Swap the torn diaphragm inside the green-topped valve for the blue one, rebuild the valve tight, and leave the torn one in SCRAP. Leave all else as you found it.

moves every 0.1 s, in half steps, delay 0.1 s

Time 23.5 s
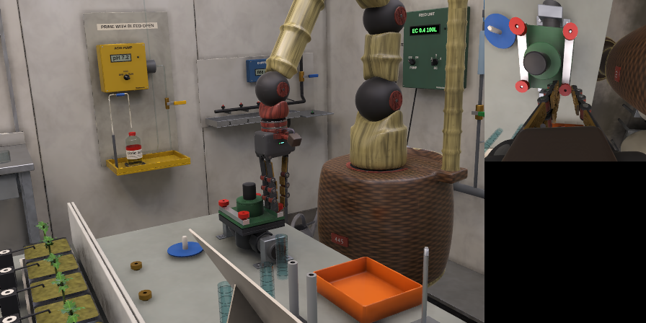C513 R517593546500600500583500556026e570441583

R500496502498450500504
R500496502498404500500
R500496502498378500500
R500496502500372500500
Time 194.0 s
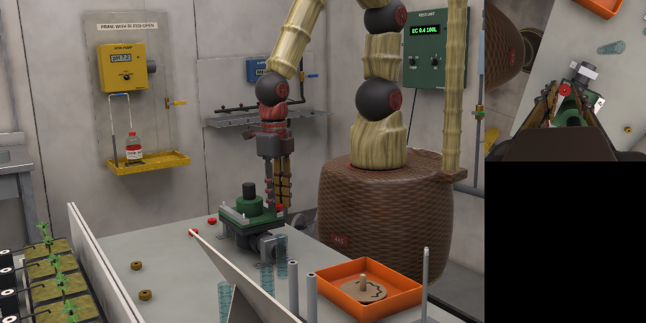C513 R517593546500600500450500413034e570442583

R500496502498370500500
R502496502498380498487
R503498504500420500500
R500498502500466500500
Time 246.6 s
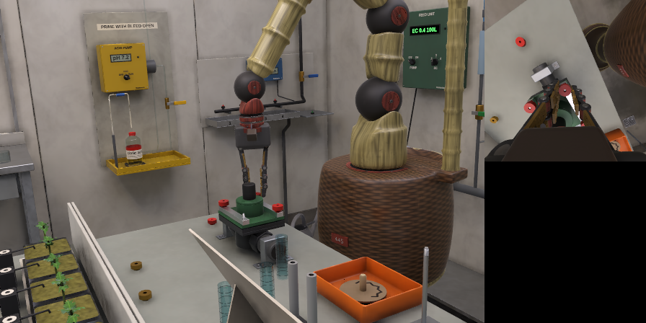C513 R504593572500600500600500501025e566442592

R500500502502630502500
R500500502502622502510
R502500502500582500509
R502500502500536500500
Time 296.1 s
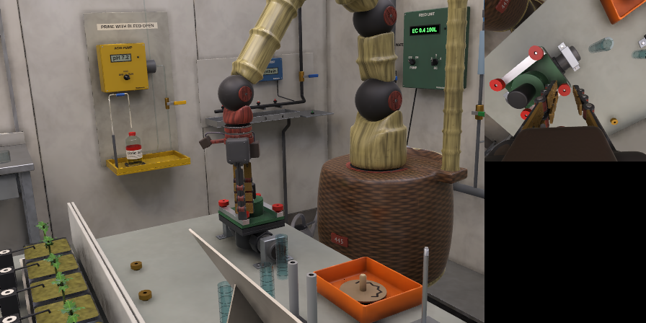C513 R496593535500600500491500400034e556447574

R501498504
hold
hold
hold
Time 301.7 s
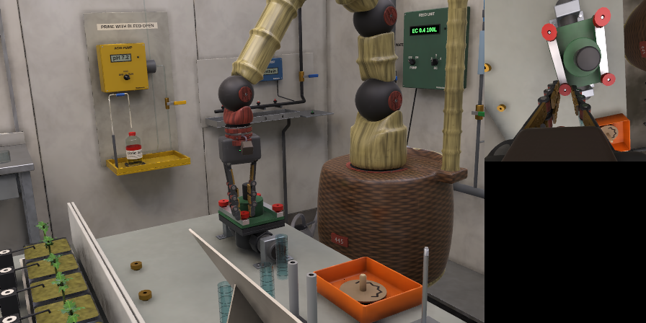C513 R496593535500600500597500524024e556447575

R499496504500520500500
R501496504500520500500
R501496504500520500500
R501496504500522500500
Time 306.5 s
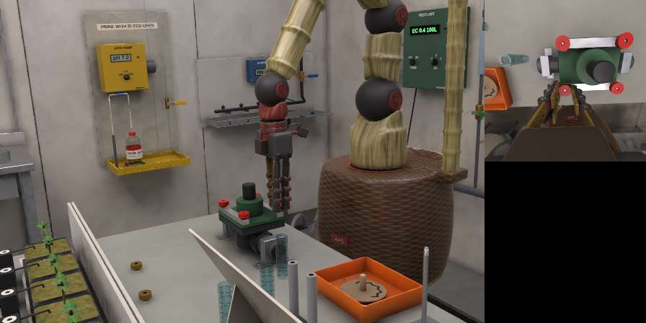C513 R517593546500600500455500589025e570442583

hold
hold
R501498504500522500500
R501498504500544500500
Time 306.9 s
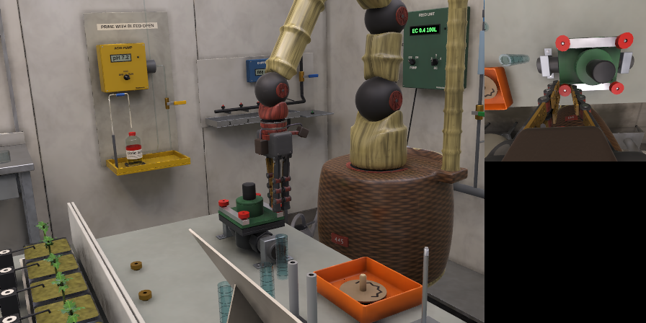C513 R517593546500600500455500590025e570442583

R501498504500556500500
R501498504500556500500
R501498504500556502500
R500498502500556502500
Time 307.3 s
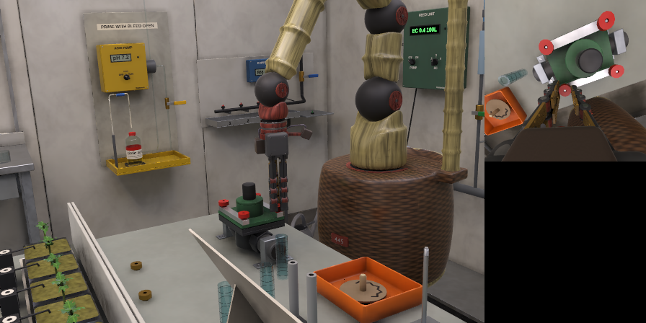C513 R517593546500600500492500600025e570442583

R500498502500556500500
R500498502502556500500
R500498502502556500500
R500498502500556500500
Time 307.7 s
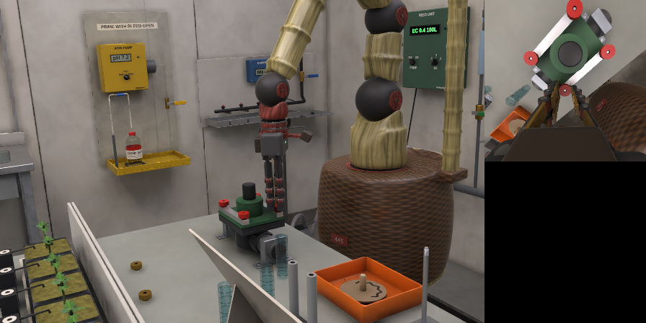C513 R517593546500600500531500595025e570442583

R500498502500556500500
R500498502502556500500
R500498502502556500500
R500498502502556500500
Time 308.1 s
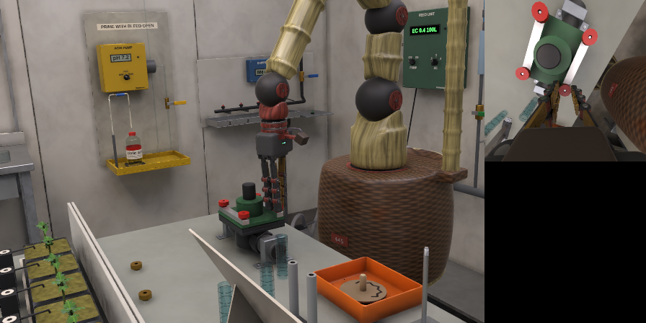C513 R517593546500600500565500576025e570442583

R500498502500556500500
R500498502502556500500
R500498502502558500500
R500498502500556500500
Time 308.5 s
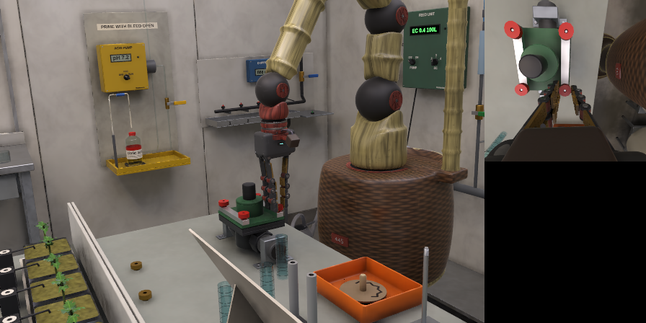C513 R517593546500600500589500546025e570442583

R500498502500542500500
R500498502500528500500
R500498502500522500500
R498498502500522500500
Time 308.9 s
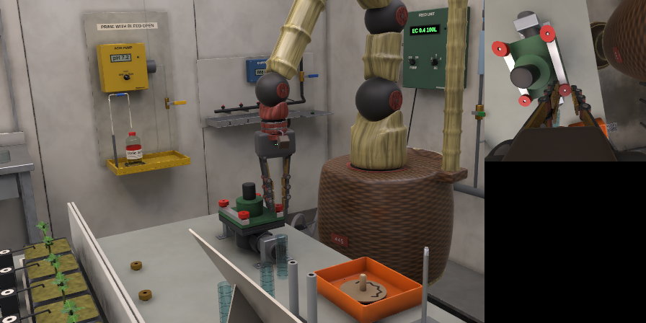C513 R517593546500600500598500522025e570442583

R498498502500520500500
R498498502500520502500
R499498504500520502500
R499498504500520500500
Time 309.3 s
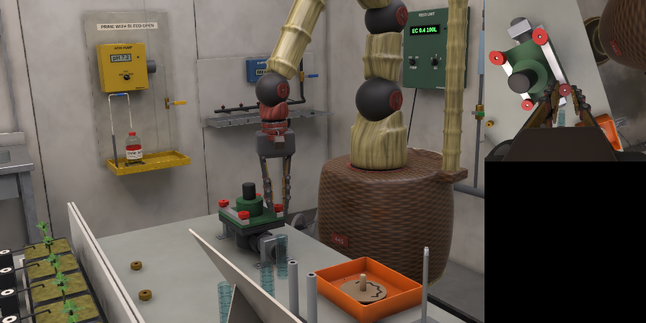C513 R517593546500600500600500509025e570442583

R500498502500496500500
hold
hold
hold
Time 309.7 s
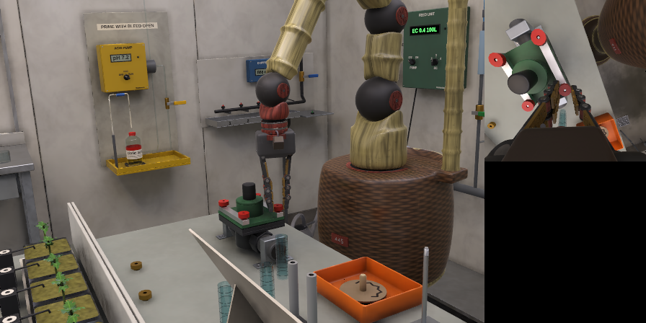C513 R517593546500600500600500508025e570442583

hold
R501498504500498500512
hold
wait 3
R500496502
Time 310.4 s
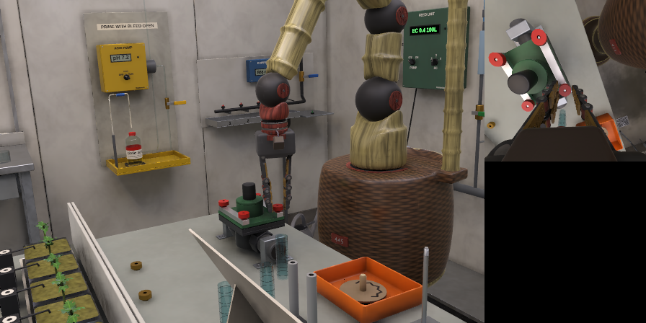C513 R517593546500600500600500508033e570442583

hold
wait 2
R500486502
R500472502
R500460502
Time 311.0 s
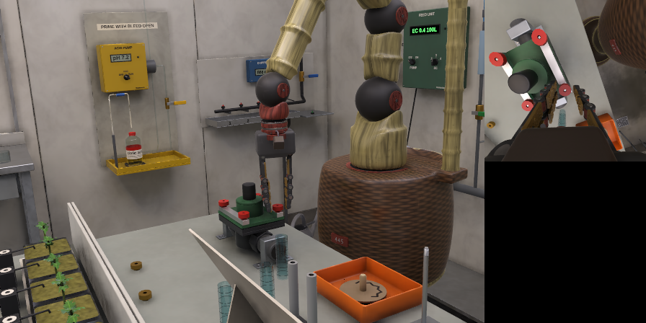C513 R517593546500600500600500509037e571442583

R501454504500494500524
R501438504500462500500
R503422504500428500540
R507410505498406498540
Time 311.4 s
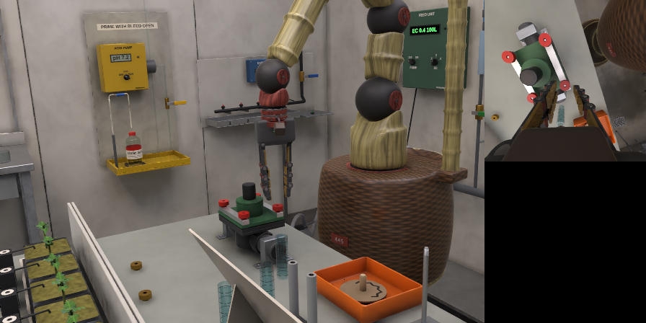C513 R517584546500600500598500518037e577438587

R514410509500398498540
R519412514500396498540
R528416517500398500540
R535422520500402498540
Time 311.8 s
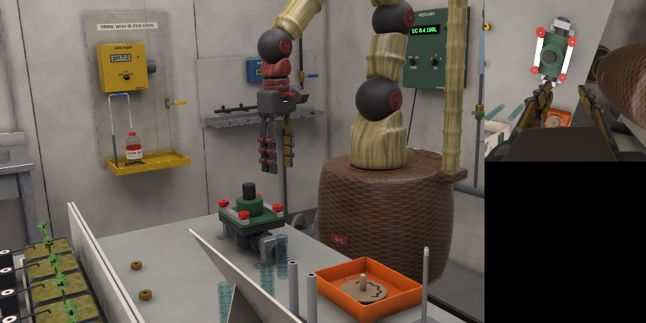C513 R520566547500600500565501576062e589434596

R539430523500408498540
R533448520500428498540
R523464514502452500540
R512482508502476500534
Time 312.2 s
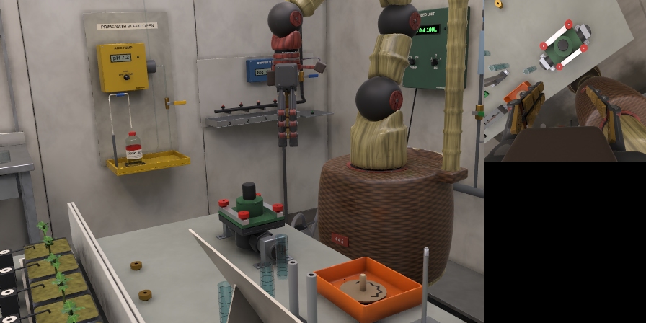C513 R527552551499600499509501600098e601433605

hold
R501498504500500498500
hold
R501498504
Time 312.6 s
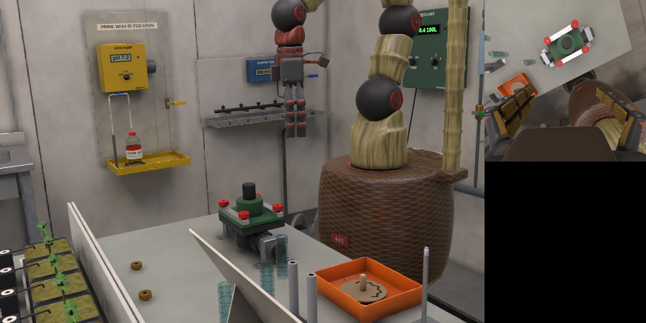C513 R528550552500600500498500600132e603433606

hold
hold
hold
hold
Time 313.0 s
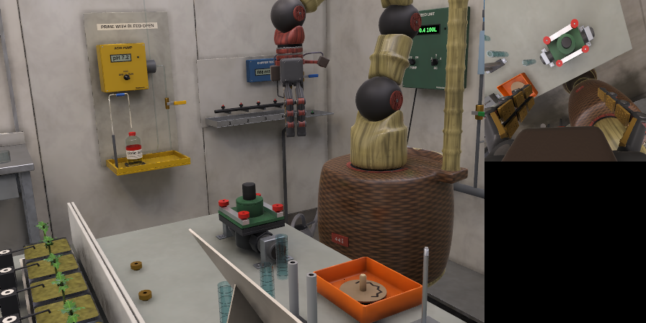C513 R529550552500600500498500600132e603433606

hold
hold
hold
hold
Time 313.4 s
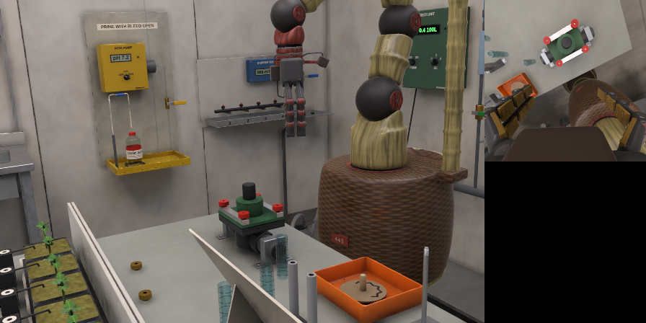C513 R528551552500600500498500600132e603433606

done
